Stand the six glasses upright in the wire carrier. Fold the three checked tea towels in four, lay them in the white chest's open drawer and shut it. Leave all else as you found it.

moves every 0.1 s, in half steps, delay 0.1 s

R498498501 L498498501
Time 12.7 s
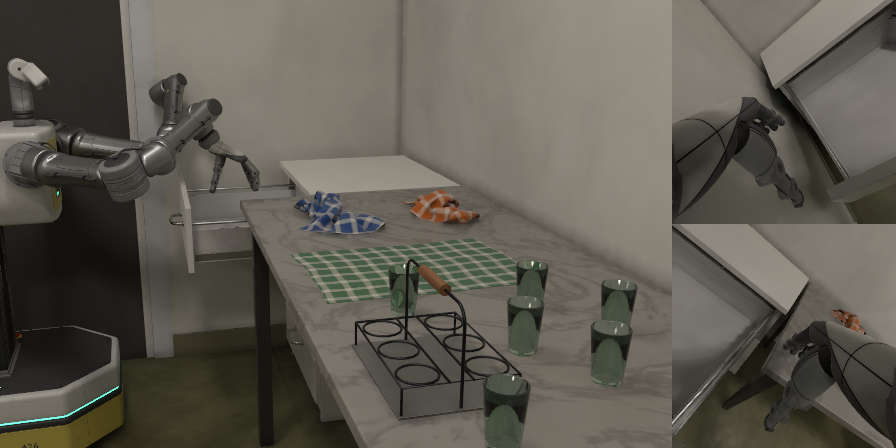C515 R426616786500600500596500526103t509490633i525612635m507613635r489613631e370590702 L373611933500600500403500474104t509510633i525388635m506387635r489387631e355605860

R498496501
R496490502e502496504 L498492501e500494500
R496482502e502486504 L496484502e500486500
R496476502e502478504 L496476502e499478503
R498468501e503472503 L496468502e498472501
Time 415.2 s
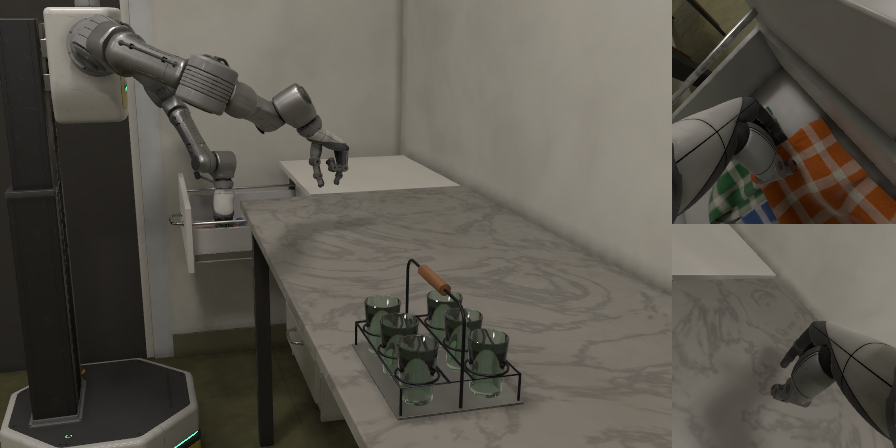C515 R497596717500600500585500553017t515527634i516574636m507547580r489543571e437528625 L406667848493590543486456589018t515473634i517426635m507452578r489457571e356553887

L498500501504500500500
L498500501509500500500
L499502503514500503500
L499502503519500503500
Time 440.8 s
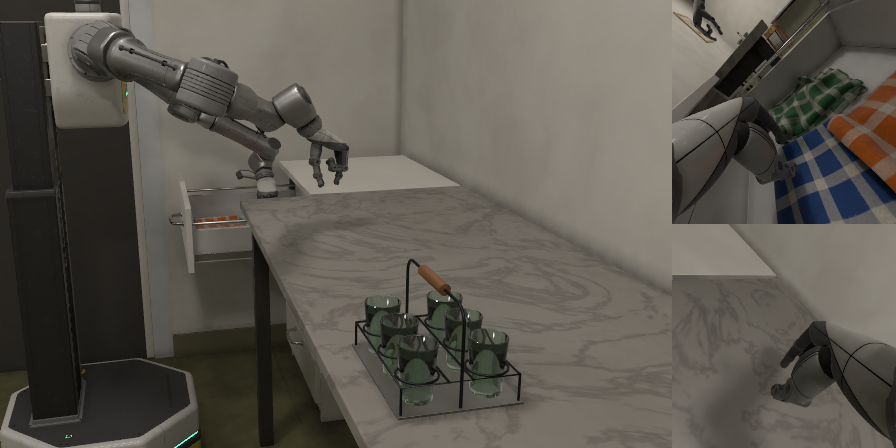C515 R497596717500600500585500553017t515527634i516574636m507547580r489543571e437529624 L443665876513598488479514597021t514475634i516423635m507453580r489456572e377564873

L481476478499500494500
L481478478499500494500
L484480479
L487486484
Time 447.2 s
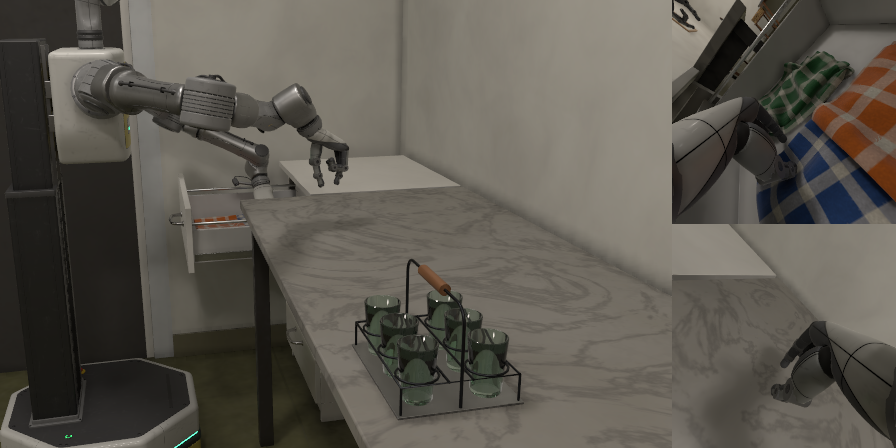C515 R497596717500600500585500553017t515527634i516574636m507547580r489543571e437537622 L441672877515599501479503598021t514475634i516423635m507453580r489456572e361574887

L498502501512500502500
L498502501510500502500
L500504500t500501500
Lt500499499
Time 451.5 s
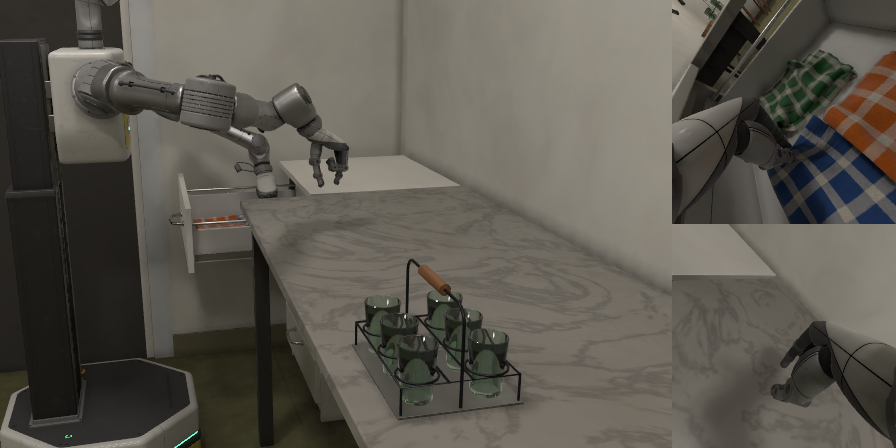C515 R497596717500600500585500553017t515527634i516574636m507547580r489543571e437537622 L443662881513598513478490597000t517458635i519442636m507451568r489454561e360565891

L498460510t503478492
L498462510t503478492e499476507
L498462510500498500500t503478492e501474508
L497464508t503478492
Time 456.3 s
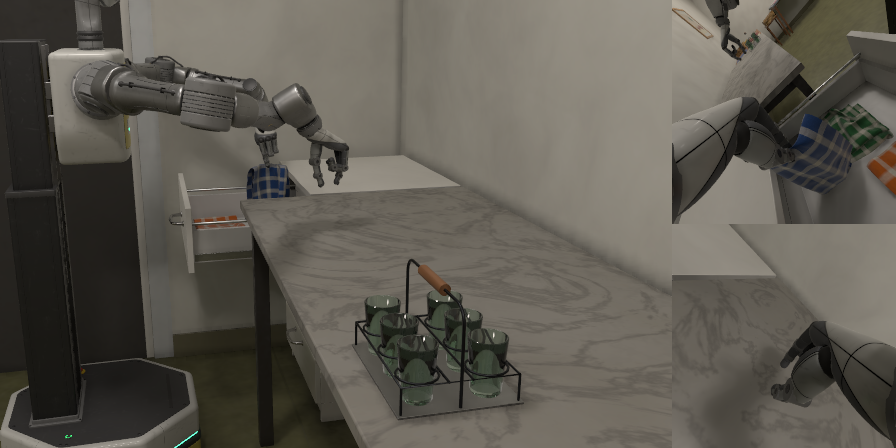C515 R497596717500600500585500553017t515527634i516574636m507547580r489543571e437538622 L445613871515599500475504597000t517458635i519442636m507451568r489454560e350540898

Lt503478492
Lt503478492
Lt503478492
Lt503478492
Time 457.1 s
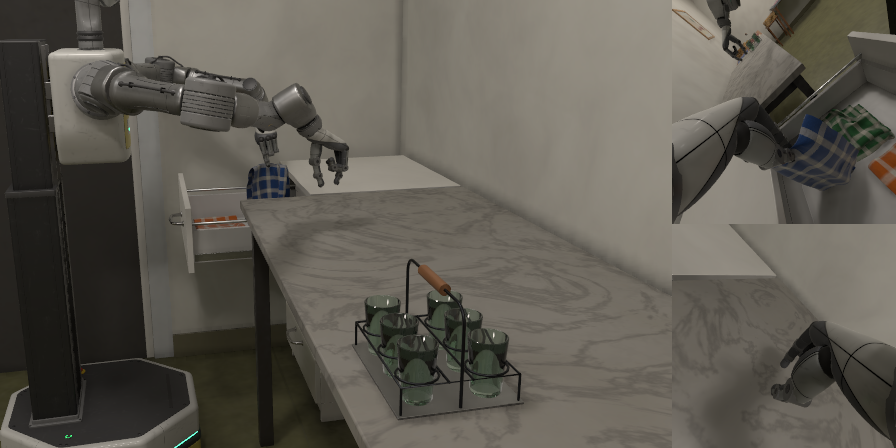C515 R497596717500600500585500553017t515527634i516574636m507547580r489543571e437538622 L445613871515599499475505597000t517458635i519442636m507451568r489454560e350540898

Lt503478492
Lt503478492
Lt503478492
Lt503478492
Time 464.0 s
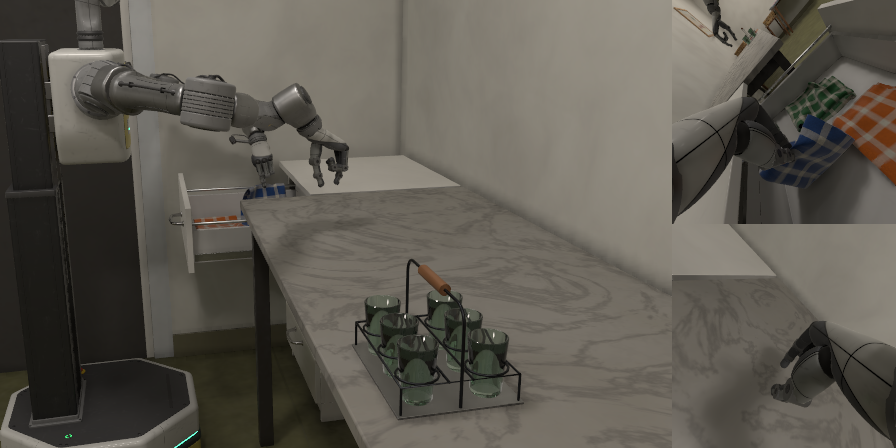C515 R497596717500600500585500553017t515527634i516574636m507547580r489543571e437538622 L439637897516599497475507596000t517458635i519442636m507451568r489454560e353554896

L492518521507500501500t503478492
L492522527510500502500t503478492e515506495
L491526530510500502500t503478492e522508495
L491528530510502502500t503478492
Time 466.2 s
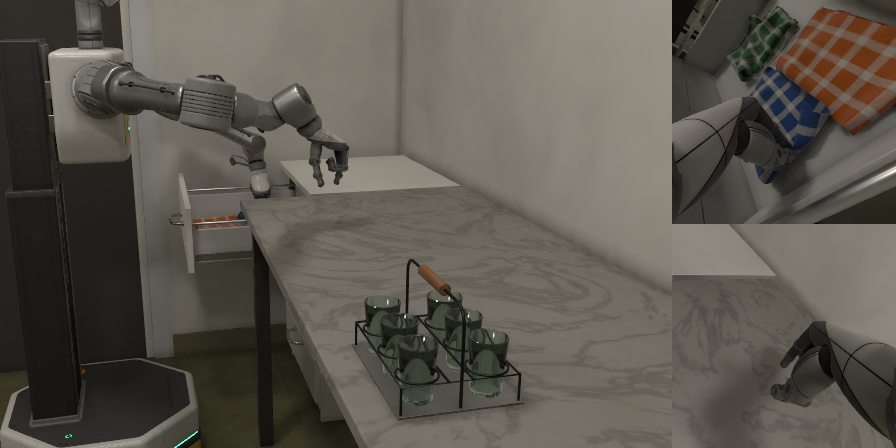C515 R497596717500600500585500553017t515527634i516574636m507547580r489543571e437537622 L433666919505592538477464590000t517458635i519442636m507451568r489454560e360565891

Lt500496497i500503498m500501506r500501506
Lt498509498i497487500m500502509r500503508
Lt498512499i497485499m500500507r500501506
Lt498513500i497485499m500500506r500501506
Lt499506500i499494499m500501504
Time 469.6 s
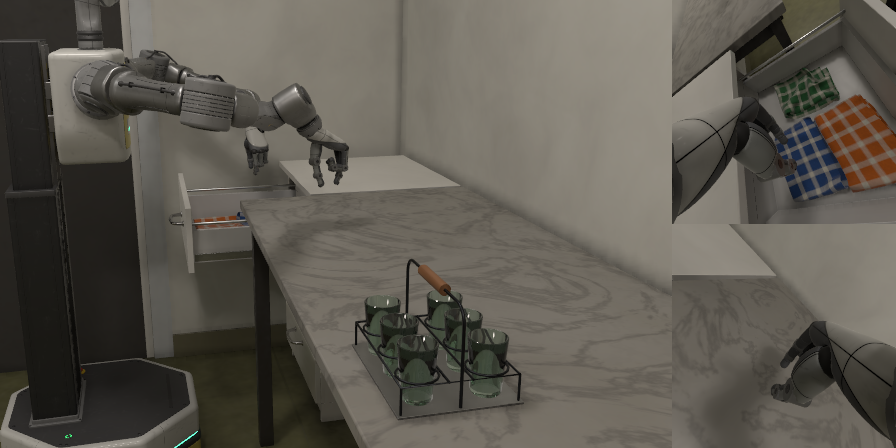C515 R497596717500600500585500553017t515527634i516574636m507547580r489543571e437538622 L430623894488595530452468582015t515471634i516427635m507453580r489456571e345536899

L519508453493466494500
L517508453493466494500i500498500
L515510454492466497500t500501500
L517510453492464497500t500501500e508514499
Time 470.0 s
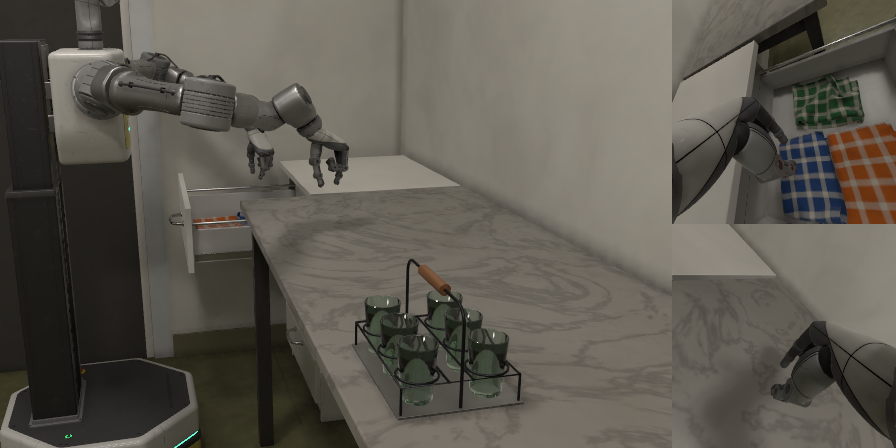C515 R497596717500600500585500553017t515527634i516574636m507547580r489543571e437538622 L434625884484596522432473568018t515473634i517426635m507453580r489456571e345538899

L518510455493464494500t500502500i500499500e508512499
L518510455493466494500i500499500
L515514454493466494500
L516516456495466493500
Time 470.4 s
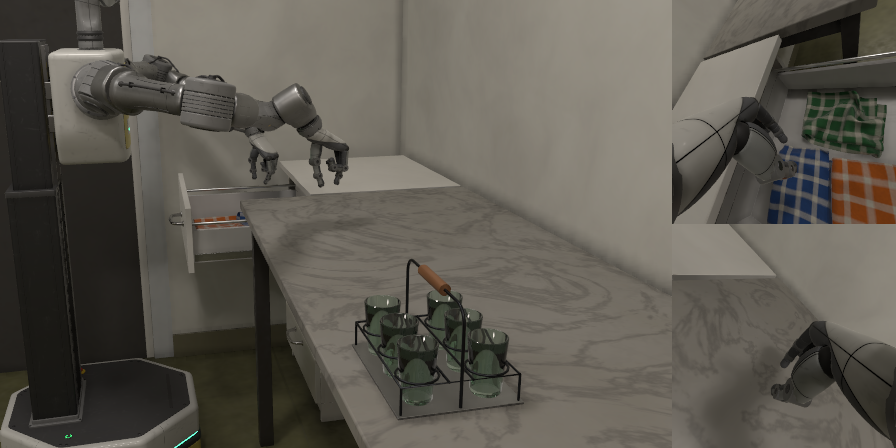C515 R497596717500600500585500553017t515527634i516574636m507547580r489543571e437538622 L438628874482598512416478549020t514475634i517424635m507453580r489456571e347540898

L517520458498466490500
L518524457498466490500
L517528458498466490500
L517528458500466489500
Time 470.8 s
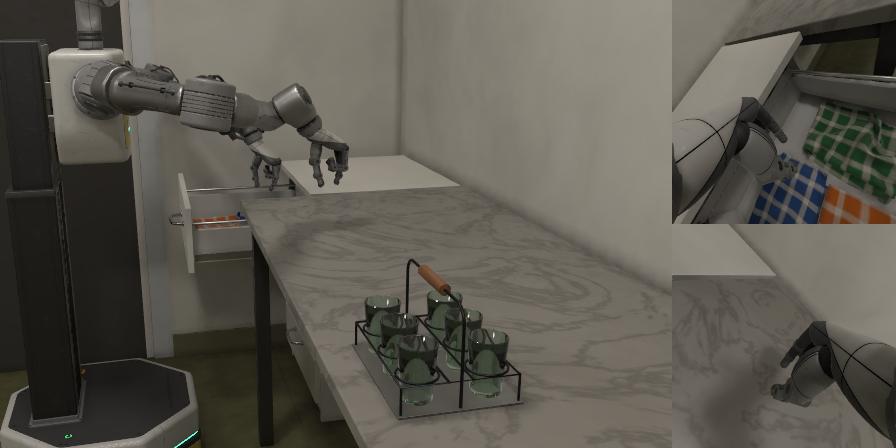C515 R497596717500600500585500553017t515527634i516574636m507547580r489543571e437538622 L442633865485599506405484527020t514475634i517424636m507453580r489456571e347549898

L517528458500466489500
L517528458500466489500
L518528457500464489500
L518528457500464489500
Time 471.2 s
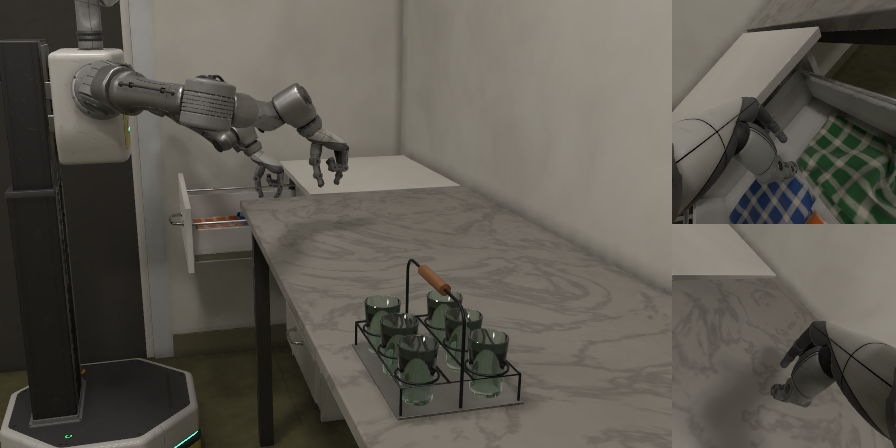C515 R497596717500600500585500553017t515527634i516574636m507547580r489543571e437538622 L447639856491600502400491502020t514475634i517424636m507453580r489456571e348564894

L517530458500466489500
L516534462500468489500
L516546471499478494500e518564462
L515556480500488496500e518550466
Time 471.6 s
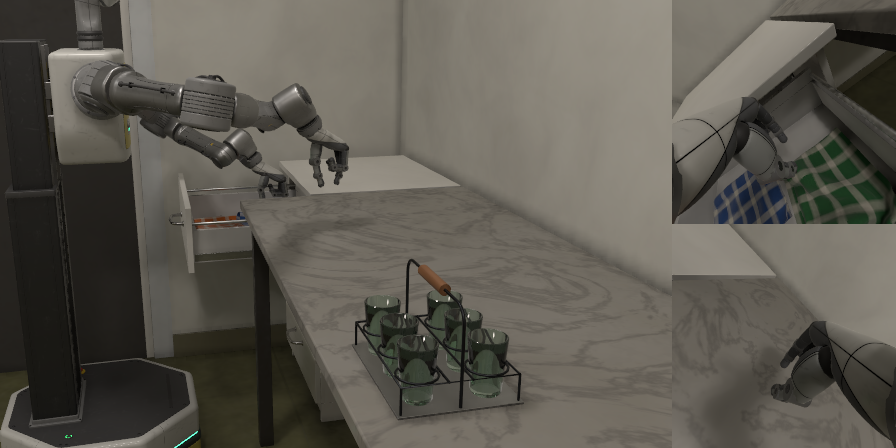C515 R497596717500600500585500553017t515527634i516574636m507547580r489543571e437538622 L451646848499600500403499477020t514475634i517424636m507453580r489456571e351581887

L512552488
L507542495
L502522499
L499506498500500500500
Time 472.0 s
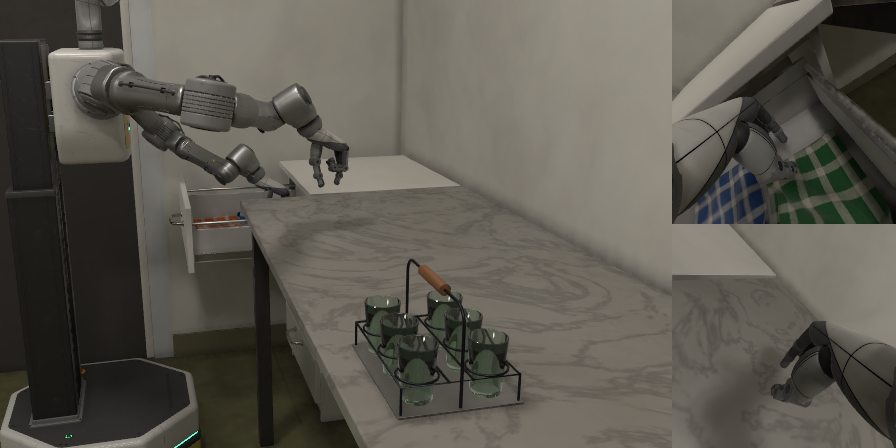C515 R497596717500600500585500553017t515527634i516574636m507547580r489543571e437538622 L454656845500600500404500472020t514475634i517424636m507453580r489456571e353589881

hold
L498498501
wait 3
L499500503
hold
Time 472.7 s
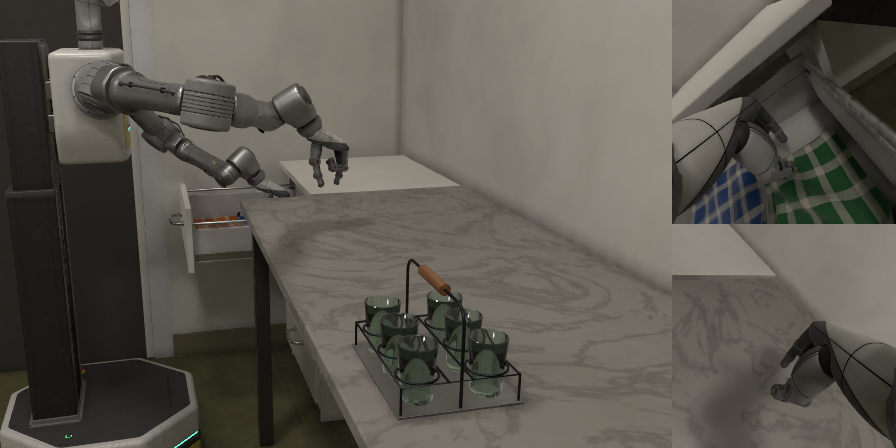C515 R497596717500600500585500553017t515527634i516574636m507547580r489543571e437538622 L454657845500600500404500472020t514475634i517424636m507453580r489456571e353590881

L498498501
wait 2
L502508499
L504516500499500503500t500499500i499501500
L507526501t500495499i500505499
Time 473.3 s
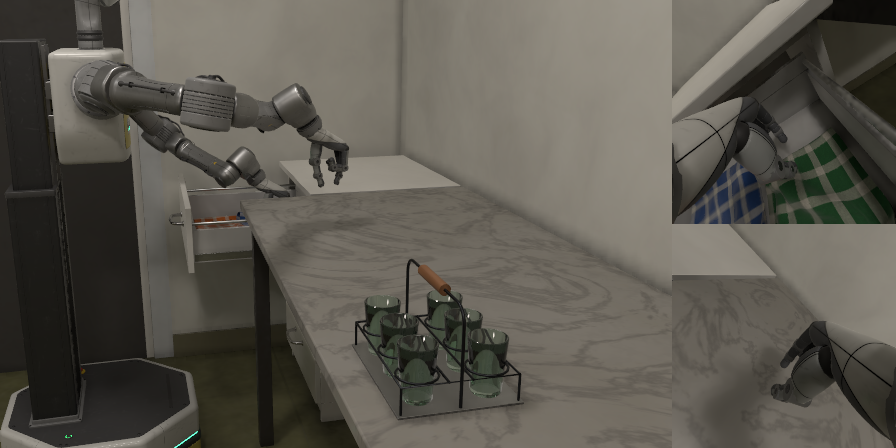C515 R497596717500600500585500553017t515527634i516574636m507547580r489543571e437538622 L454658845500600500404500472020t514475634i517424636m507453580r489456571e353590880

L511530504500500504500t500499500i500501500
L510534502498500505500t500497500i500503500
L507532501t500493499i501507499m500500498r500500498
L503532501501500502500t500499500i500501500m499500500r500501500
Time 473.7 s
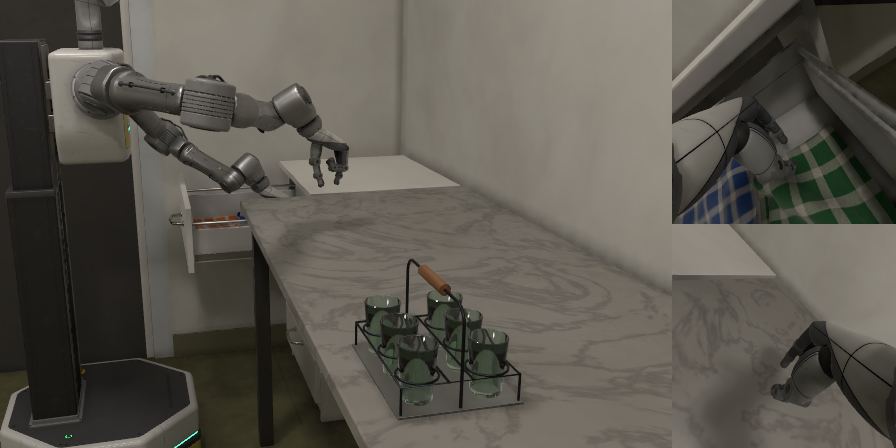C515 R497596717500600500585500553017t515527634i516574636m507547580r489543571e437538622 L457665846497600499404497472017t515473634i517426635m507453580r489456571e356593878

L500528500t500502500i500498500r500500501
L500522500500500500500t499504501
L500516500m500500501
L500508500i499499500
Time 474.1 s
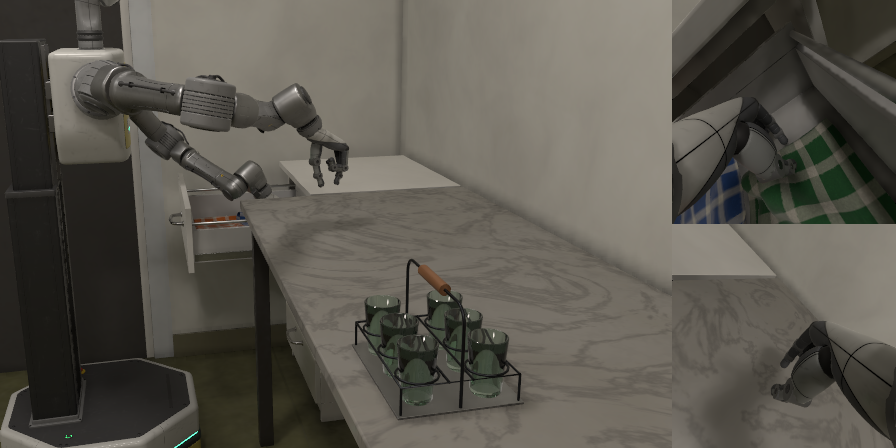C515 R497596717500600500585500553017t515527634i516574636m507547580r489543571e437538622 L457671846496600499404495472016t515472634i517427635m506453580r489456571e357596876

hold
hold
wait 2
L498500501
Lt501497500i500501500
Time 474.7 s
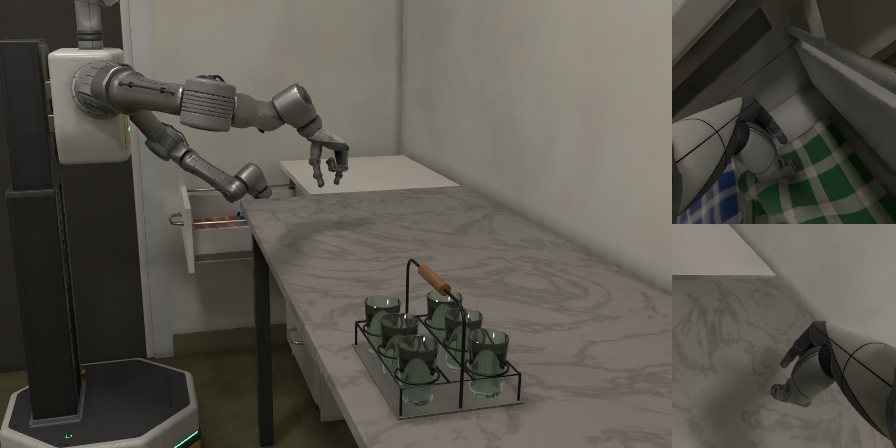C515 R497596717500600500585500553017t515527634i516574636m507547580r489543571e437538622 L457672846496600499404496472017t515473634i516426635m507453580r489456572e357596875

Lt501494500i500504500
Lt501494500
Lt501495500i500504500
Lt501495500i500504500
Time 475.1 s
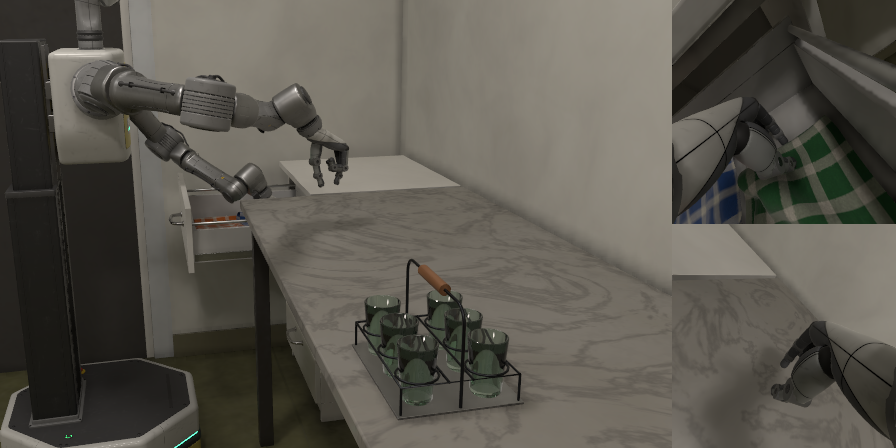C515 R497596717500600500585500553017t515527634i516574636m507547580r489543571e437538622 L457673846496600499404496472010t516468634i516429635m507453580r489456572e357596875

Lt501495500i500504500
Lt501495500i500505500
Lt501495500i501505500
Lt501495500i501505500
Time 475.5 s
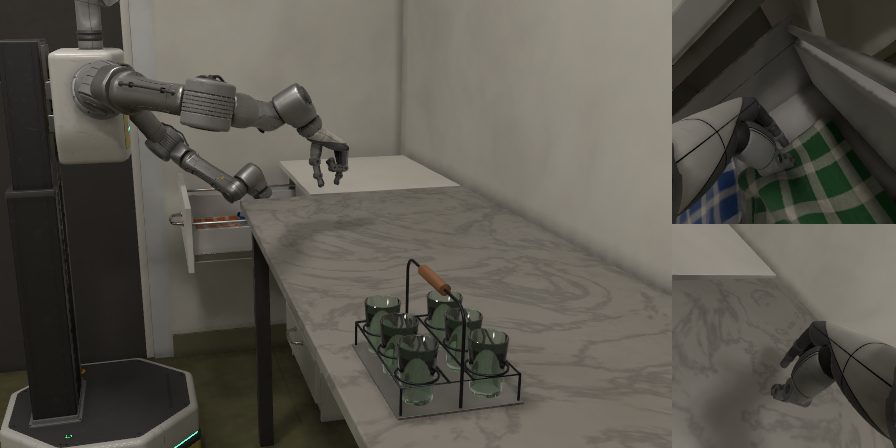C515 R497596717500600500585500553017t515527634i516574636m507547580r489543571e437538622 L457673846496600499404496472003t516463635i517434636m507453580r489456572e357596875

Lt501494500i501506500
Lt501493499i500507499
Lt501496499i501509499
Lt501493498i501508498r500500499
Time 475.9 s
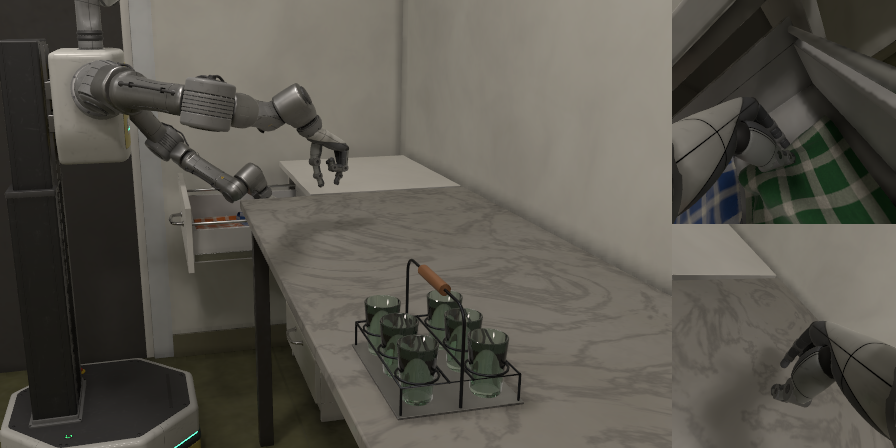C515 R497596717500600500585500553017t515527634i516574636m507547580r489543571e437538622 L457672846496600499404496472000t517460635i517435637m507453580r489456572e357596875

Lt502487496i503515495m500500497r500500497
Lt502480493i503520492
Lt502481493i503519492m500500496r500500497
L497500499t502482493i503518493m500500497r500500497
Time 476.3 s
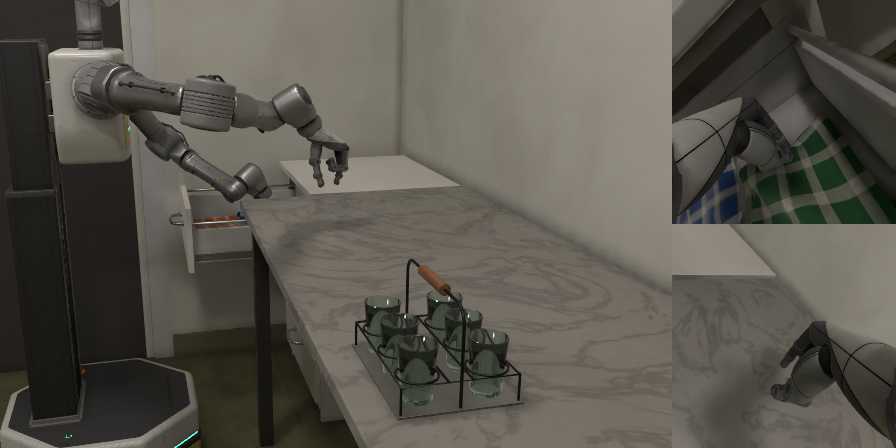C515 R497596717500600500585500553017t515527634i516574636m507547580r489543571e437538622 L457672846496600499404496472000t517457634i517440636m507453578r489456569e357596875

Lt502482493m500500497r500500497
Lt502482494m500500497r500500497
Lt502482494m500500497r500500497
Lt502482494m500500497r500499497
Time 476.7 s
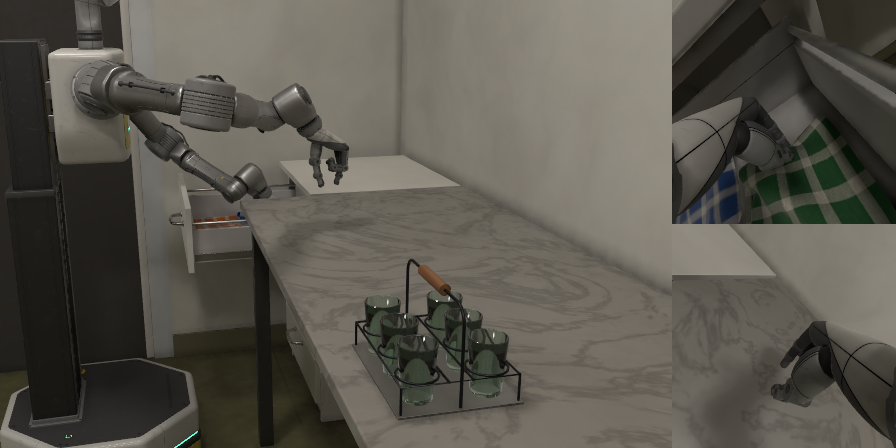C515 R497596717500600500585500553017t515527634i516574636m507547580r489543571e437538622 L457673846496600499404496472000t517456634i517440636m507453574r489456565e357596875

Lt502482493m500500497r500499497
Lt502482493i504519492m500500497r500499497
Lt502482493m500500497r500499498
L498492501499500503500t502482493m500499497
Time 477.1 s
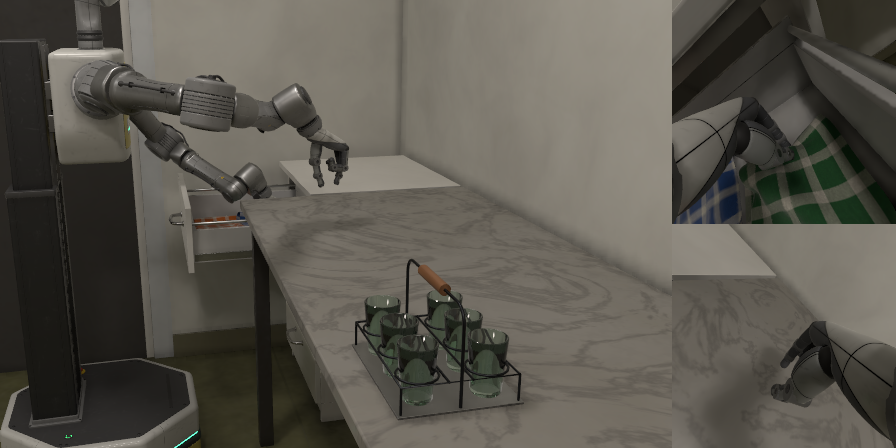C515 R497596717500600500585500553017t515527634i516574636m507547580r489543571e437538622 L457673846496600499404496472000t518455634i519439636m507453570r489455561e357596875

L496480500t502483493r500498499
L496470500499500503500t502483493e511478515
L494464501498500505500t501484494
L494462501t501484494
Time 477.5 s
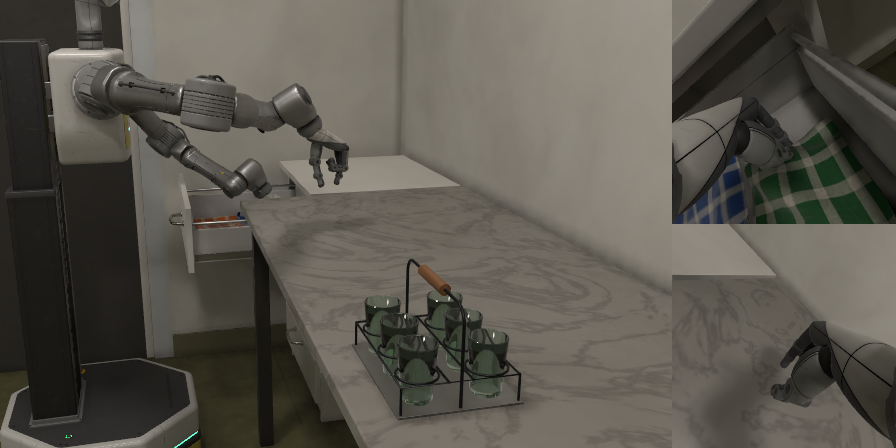C515 R497596717500600500585500553017t515527634i516574636m507547580r489543571e437538622 L456668846494600498404493472000t518454634i521439636m507452568r489453560e357594877

L490462498t501484494
L488462498t501484494
L488462498t501484494
L488466498t501484494
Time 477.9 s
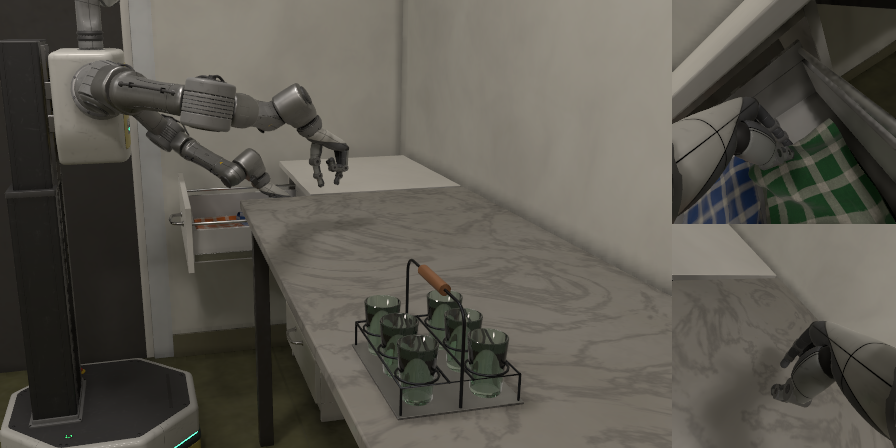C515 R497596717500600500585500553017t515527634i516574636m507547580r489543571e437538622 L455661846492600498404492472000t518454634i521439636m507452568r489453560e357589880

L490470498t501484494
L493476499t501484494
L494480501t501484494
Lt501484494
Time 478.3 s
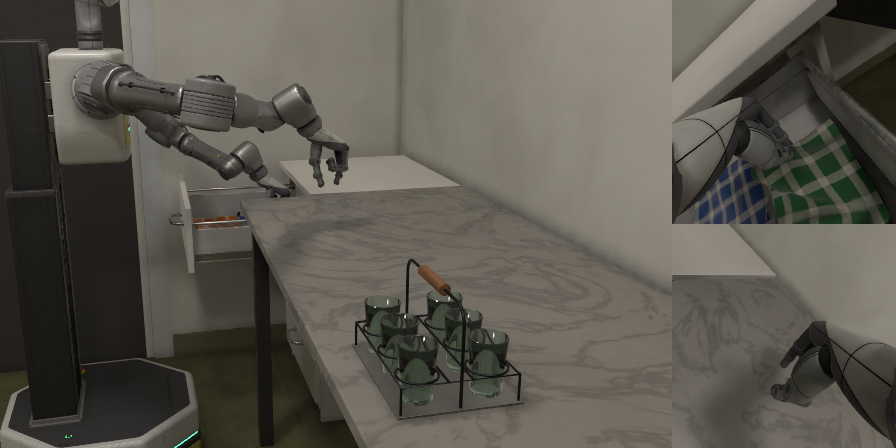C515 R497596717500600500585500553017t515527634i516574636m507547580r489543571e437538622 L453655845492600498404492472000t518454634i521439636m507452568r489453560e356586883

Lt501484494
Lt501484494
Lt501484494
L497498499t501484494
Lt501484494
Lt501484494
Lt501484494
Lt501484494
Lt501484494
R498496501 L500496500t501484494
R498486501e503490503 L500486500t501484494e506484499
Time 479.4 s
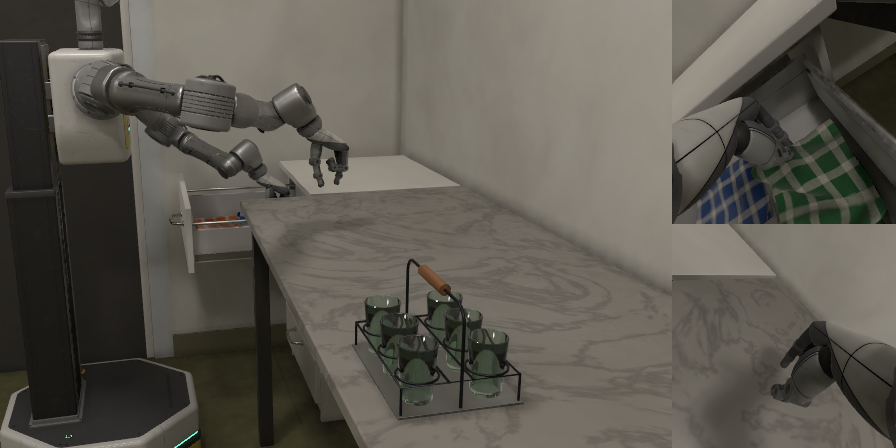C515 R497596717500600500585500553017t515527634i516574636m507547580r489543571e437538622 L453654845492600498404492472000t518454634i521439636m507452568r489453560e355586883

R497470499e503472503 L498470501t501484494e506468499
R497456499e503460503 L497454499t501484494e504458500
R497446499e503456503 L497446499t501484494e504456500
R498446501e503454503 L500446500t501484494e504454500
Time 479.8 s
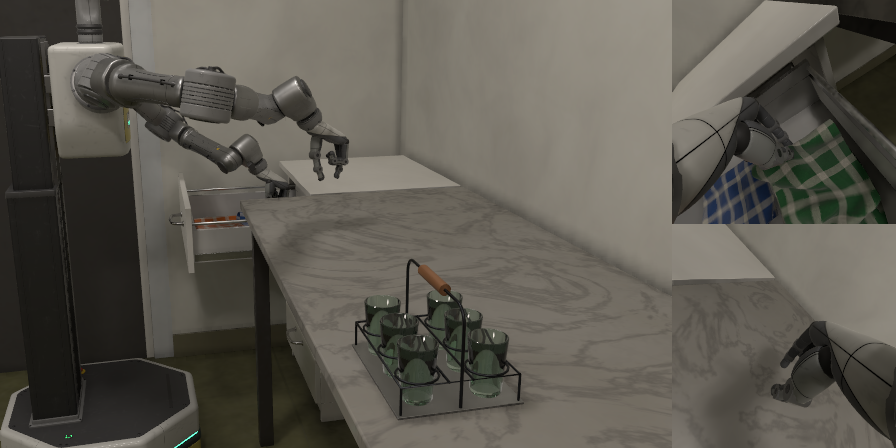C515 R497592717500600500585500553017t515527634i516574636m507547580r489543571e437532622 L453650845492600498404492472000t518454634i521439636m507452568r489453560e356580883

R497454499e503458503 L500454500t501484494e506456498
R497456499e503458503 L497456499t501484494e504456498
R497456499e503458503 L497456499t501484494e504458498
R497456499e503460503 L497456499t501484494e504460498
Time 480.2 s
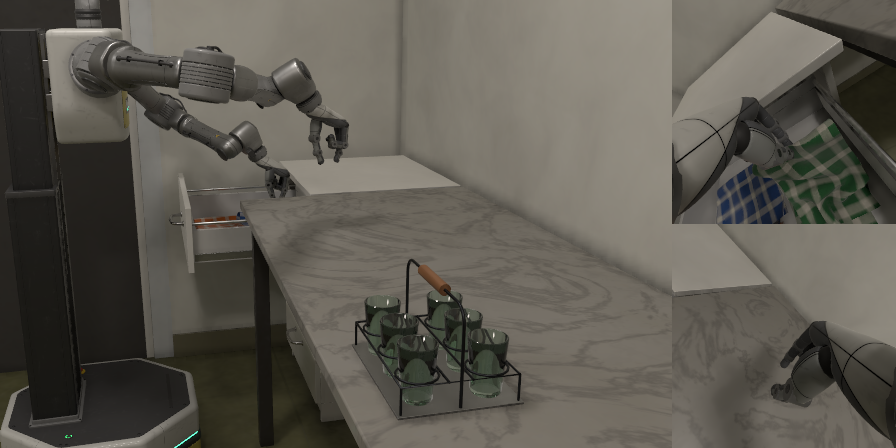C515 R497580717500600500585500553017t515527634i516574636m507547580r489543571e437522622 L453638845492600498404492472000t518454634i521439636m507452568r489453560e356570884

R497458499e503462503 L498458501t501484494e504460498
R498466501e503466503 L498464501t501484494e505464496
R498480501e504478505 L498480501t501484494e504476494
Lt501484494
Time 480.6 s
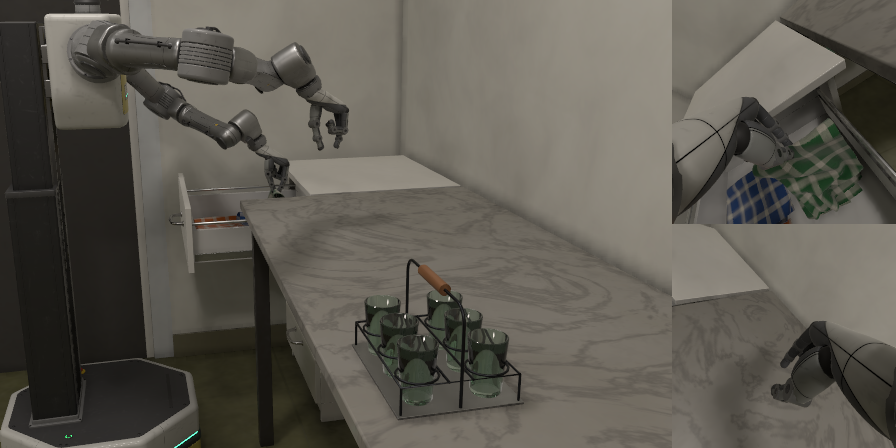C515 R497572717500600500585500553017t515527634i516574636m507547580r489543571e437514622 L453630845492600498404492472000t518454634i521439636m507452568r489453560e356562884

Lt501484494
Lt501484494
Lt501484494
L497496499t501484494
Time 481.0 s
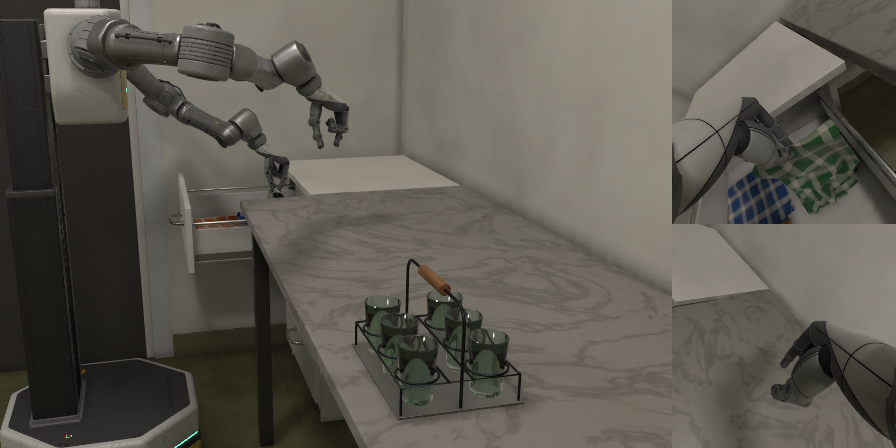C515 R497571717500600500585500553017t515527634i516574636m507547580r489543571e437513623 L453629845492600498404492472000t518454634i521439636m507452568r489453560e356560883

R497498499 Lt501484494
Lt501484494
Lt501484494
Lt501484494
Lt501484494
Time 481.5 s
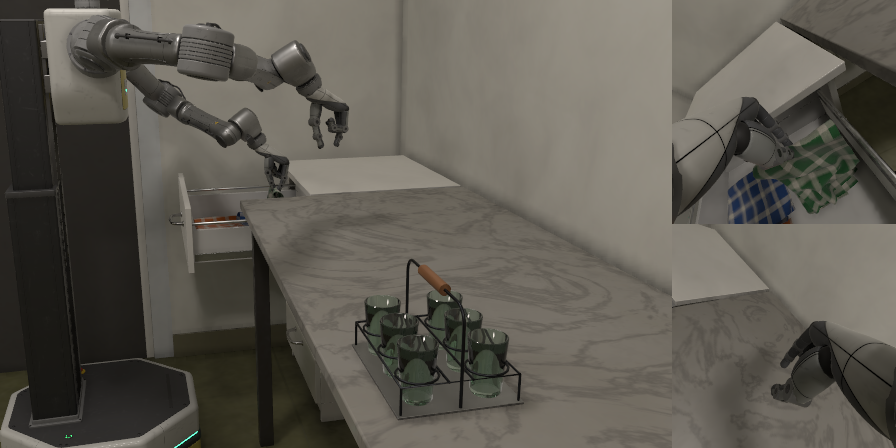C515 R497571717500600500585500553017t515527634i516574636m507547580r489543571e437513622 L453629845492600498404492472000t518454634i521439636m507452568r489453560e356560883

Lt501484494
Lt501484494
L500490500t501484494
L498478501501500497500t501484494
L499462503501500493500t501484494
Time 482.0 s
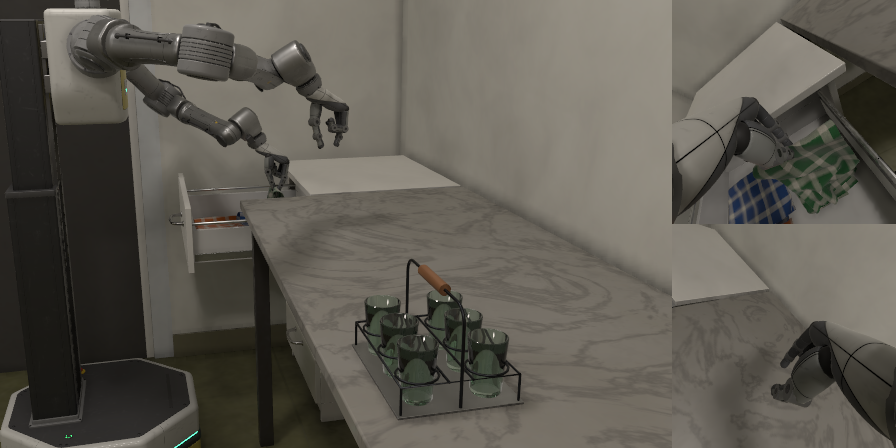C515 R497571717500600500585500553017t515527634i516574636m507547580r489543571e437513622 L453628845492600498404492472000t518454634i521439636m507452568r489453560e356560883

L499450503502500490500t501484494
L499446503502500490500t501484494
L499450503503498492500t501484494
L499458503503498492500t501484494
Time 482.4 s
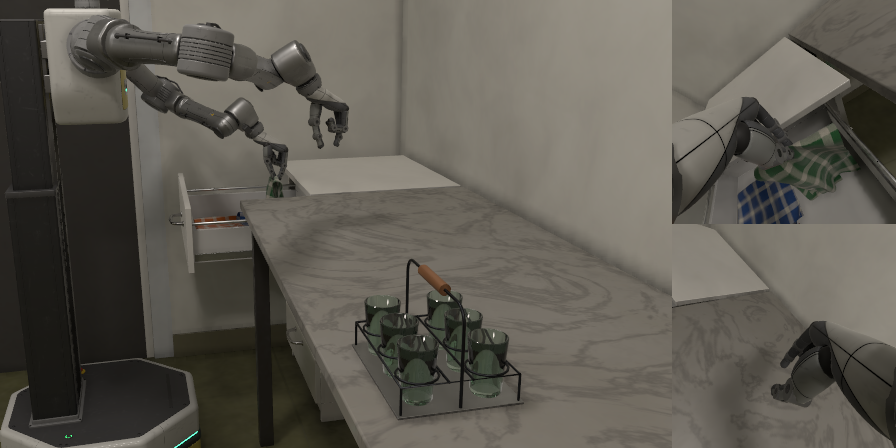C515 R497571717500600500585500553017t515527634i516574636m507547580r489543571e437513622 L453618846499600499404499472000t518454634i521439636m507452568r489453560e354557886

L501466502502500495500t501484494
L498478501501500497500t501484494
Lt501484494
Lt501484494
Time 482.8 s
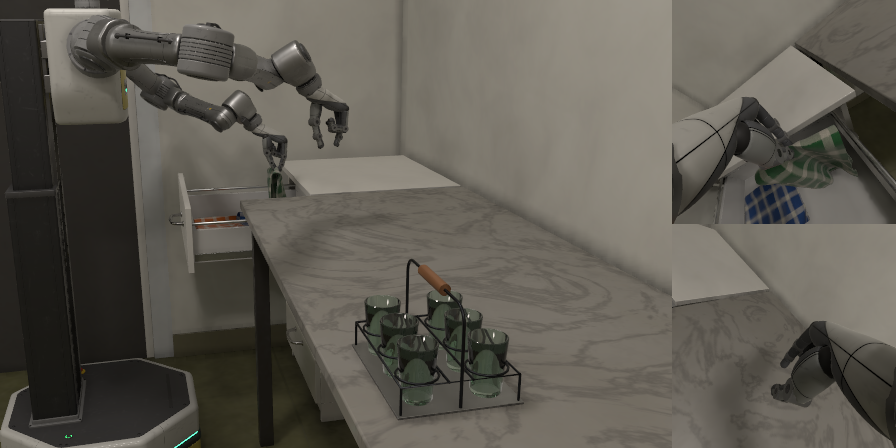C515 R497571717500600500585500553017t515527634i516574636m507547580r489543571e437513622 L453612846502600501404503471000t518454634i521439636m507452568r489453560e353555887

Lt501484494
Lt501484494
Lt501484494
Lt501484494
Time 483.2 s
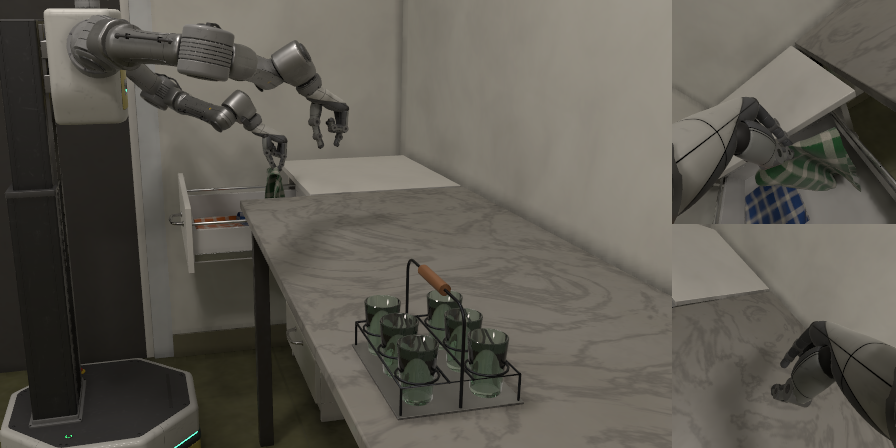C515 R497571717500600500585500553017t515527634i516574636m507547580r489543571e437513622 L453612847502600501404502471000t518454634i521439636m507452568r489453560e353555887

Lt501484494
Lt501484494
Lt501484494
Lt501484494
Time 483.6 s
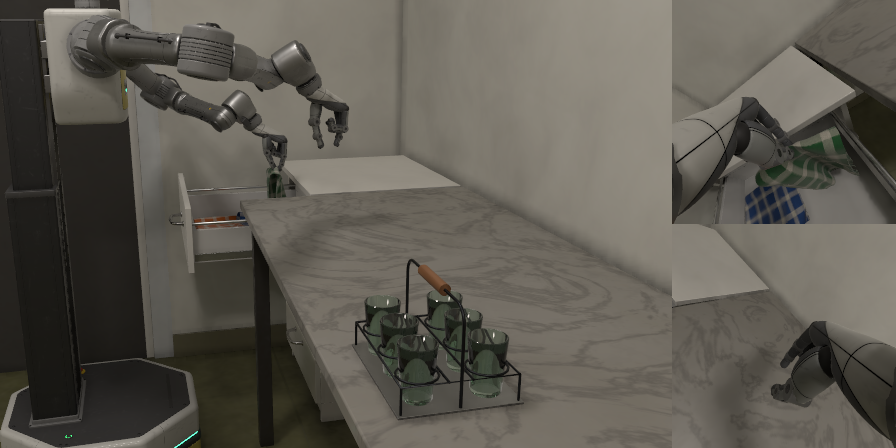C515 R497571717500600500585500553017t515527634i516574636m507547580r489543571e437513622 L453612847502600501404502471000t518454634i521439636m507452568r489453560e353555887

Lt501484494
Lt501484494
Lt501484494
Lt501484494
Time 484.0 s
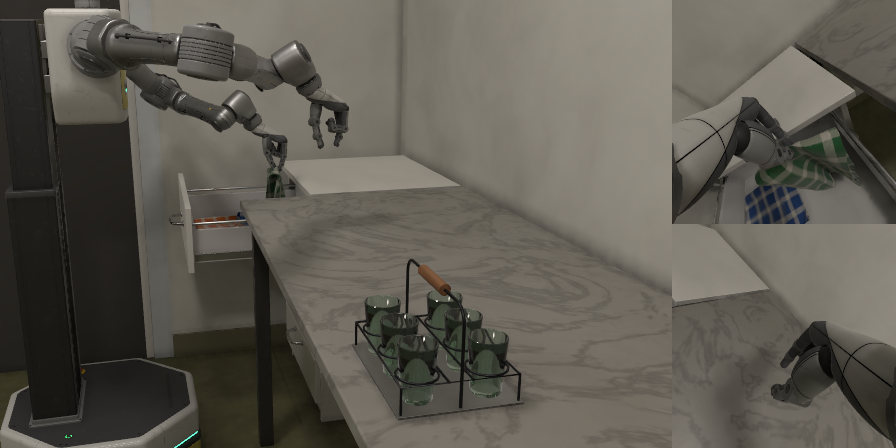C515 R497571717500600500585500553017t515527634i516574636m507547580r489543571e437513622 L453612846502600501404502471000t518454634i521439636m507452568r489453560e353555887

Lt501484494
Lt501484494
Lt501484494
Lt501484494
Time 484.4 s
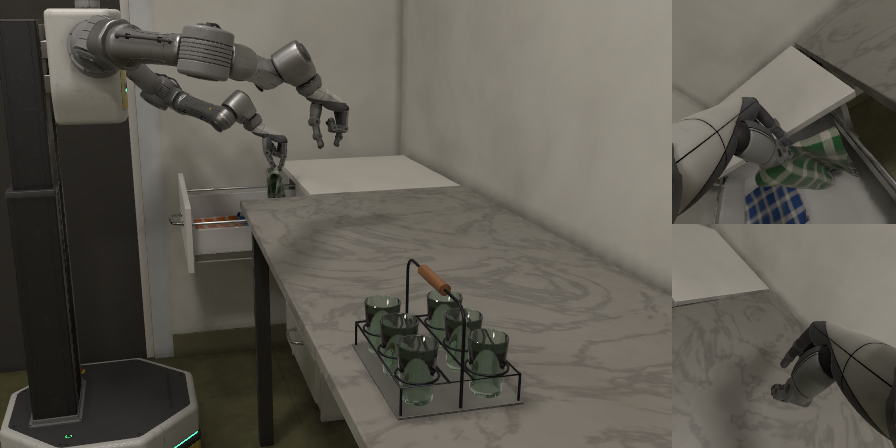C515 R497571717500600500585500553017t515527634i516574636m507547580r489543571e437513622 L453612846502600501404502471000t518454634i521439636m507452568r489453560e353555887

Lt501484494
Lt501484494
Lt501484494
Lt501484494
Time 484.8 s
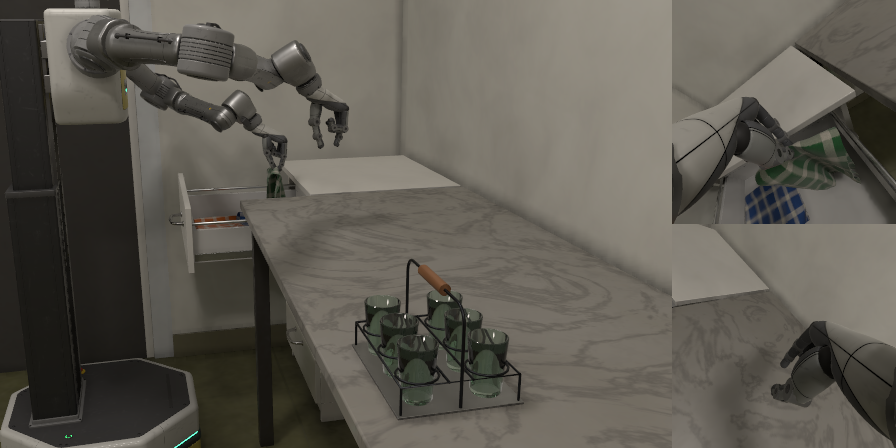C515 R497571717500600500585500553017t515527634i516574636m507547580r489543571e437513622 L453612846502600501404502471000t518454634i521439636m507452568r489453560e353555887

Lt501484494
Lt501484494
Lt501484494
Lt501484494
